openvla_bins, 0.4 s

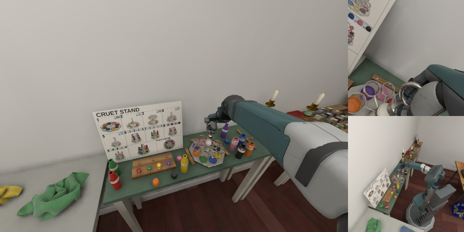R 194 85 608, 2 86 51, -3 -51 86, 4, tips 15 35 124, 24 54 126, 6 54 125. Base. Camera 570, 0 -83 -55

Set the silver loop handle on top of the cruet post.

128 129 131 138 129 128 0 128 128 128 128 128 128 128 128 128 128 128 128
